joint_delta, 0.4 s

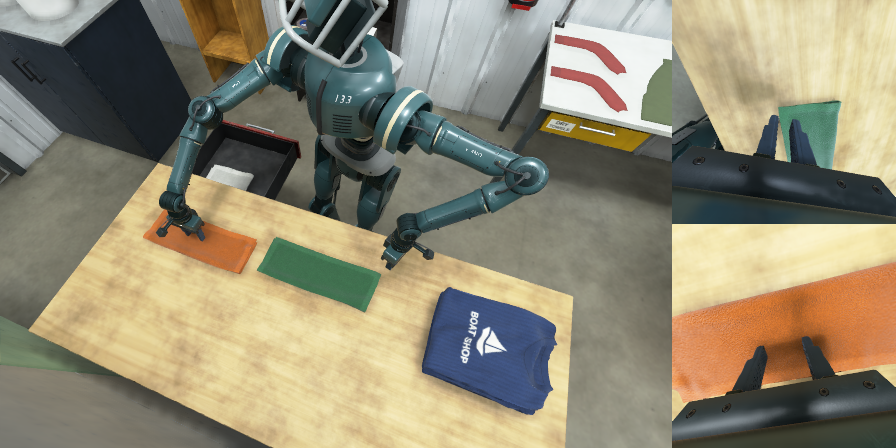R joints 73 24 -105 44 -86 59 2, 605 -254 843, 9 2 -100, 34 -94 1, 50. L joints 43 100 -84 135 -124 51 139, 258 378 921, 17 0 -98, 98 0 17, 17. Torso joints 494. Base. Camera 652 517 1936, -34 -32 -88, -65 76 -3

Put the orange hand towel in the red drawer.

R478440508384521537437500
